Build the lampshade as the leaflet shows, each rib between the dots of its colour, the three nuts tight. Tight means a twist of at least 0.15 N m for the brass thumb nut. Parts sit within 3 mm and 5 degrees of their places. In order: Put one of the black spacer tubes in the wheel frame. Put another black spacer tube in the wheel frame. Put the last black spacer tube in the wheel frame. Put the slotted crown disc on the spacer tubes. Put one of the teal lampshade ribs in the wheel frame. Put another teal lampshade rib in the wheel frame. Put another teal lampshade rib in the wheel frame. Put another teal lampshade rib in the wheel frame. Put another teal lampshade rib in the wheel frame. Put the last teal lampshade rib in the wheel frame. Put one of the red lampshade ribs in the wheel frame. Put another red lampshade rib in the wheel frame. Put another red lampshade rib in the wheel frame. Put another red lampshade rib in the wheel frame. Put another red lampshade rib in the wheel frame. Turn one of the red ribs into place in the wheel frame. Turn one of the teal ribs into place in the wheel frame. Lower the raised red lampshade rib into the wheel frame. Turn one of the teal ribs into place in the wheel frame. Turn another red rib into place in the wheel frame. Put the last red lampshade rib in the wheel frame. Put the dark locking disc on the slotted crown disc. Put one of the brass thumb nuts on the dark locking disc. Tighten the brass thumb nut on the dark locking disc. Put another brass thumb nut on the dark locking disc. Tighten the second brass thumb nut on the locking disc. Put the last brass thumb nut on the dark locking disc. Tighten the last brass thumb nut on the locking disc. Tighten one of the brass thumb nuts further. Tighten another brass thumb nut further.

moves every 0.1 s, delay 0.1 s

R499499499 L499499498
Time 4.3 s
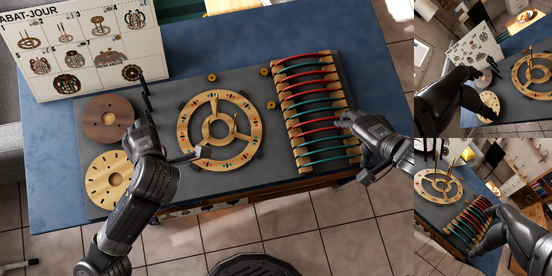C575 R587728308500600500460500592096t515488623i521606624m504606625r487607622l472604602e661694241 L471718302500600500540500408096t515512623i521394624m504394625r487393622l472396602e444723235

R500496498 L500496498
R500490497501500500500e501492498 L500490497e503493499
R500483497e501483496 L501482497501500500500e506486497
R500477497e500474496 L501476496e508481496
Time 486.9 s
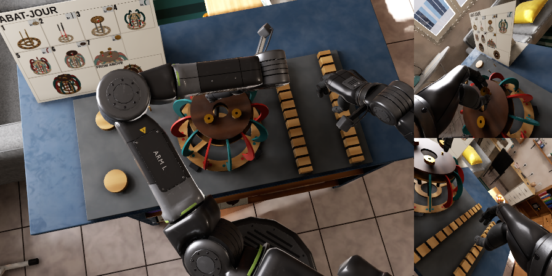C575 R580738339500600500448500586036t515522624i523572625m506572625r490540566l479539560e643689258 L508734345499600504599502484018t515470624i523437625m506437626r489457556l478458551e462671314

L501504499
L501503499
L500502498
L500502498
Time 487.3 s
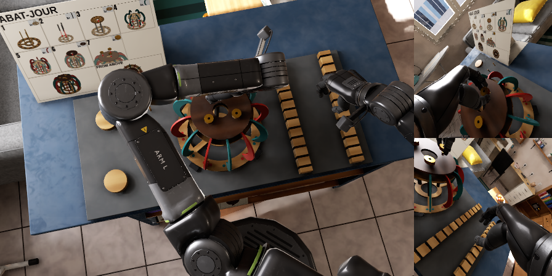C575 R580738339500600500448500586036t515522624i523572625m506572625r490540566l479539560e643689258 L508736345499600504599502484018t515470624i523437625m506437626r489457556l478458551e463672314

L500502499
L500502499
hold
hold
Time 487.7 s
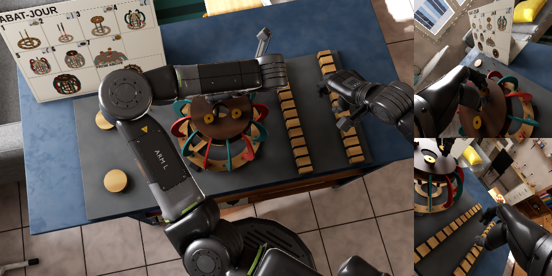C575 R580738339500600500448500586036t515522624i523572625m506572625r490540566l479539560e643689258 L508737345499600504599502484018t515470624i523437625m506437626r489457556l478458551e463672315

hold
hold
L501501498t499493498m501504498
L501502498500503500500i500503500r500500501
L500501498500522501500t499494499i500502500m500503499r500501501l501501501
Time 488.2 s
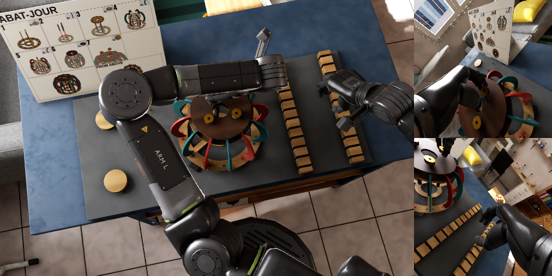C575 R580738339500600500448500586036t515522624i523572625m506572625r490540566l479539560e643689258 L508738345499600504599502484018t515470624i523437625m506437626r489457556l478458551e463673315

L500499499500543500500r500501502e473506483
L500498498500554500500
L500499498500556500500t501494498l500500501
L500499498500556500500t501493498i499503499m500505498
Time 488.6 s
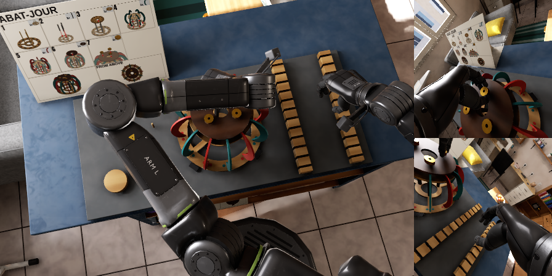C575 R580738339500600500448500586036t515522624i523572625m506572625r490540566l479539560e643689258 L508738345501600503572502431018t515470625i524436625m506437626r490458558l479459552e448679305

L500499498500556500500r500500499
L500499498501555500500l500500499e461543450
L500499498501553500500t499493498i500503499e470530453
L500499498501550500500
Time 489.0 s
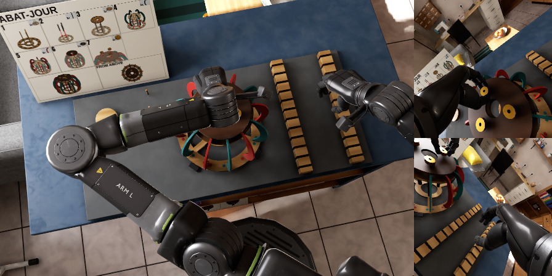C575 R579738339500600500448500586036t515522624i523572625m506572625r490540566l479539560e643689258 L508738345503600502501501400018t516469624i523436625m506437626r490458558l478459552e433694286

L500499498500547499500
L500498499500545499500
L500498499500545499500
L500499499500545500500
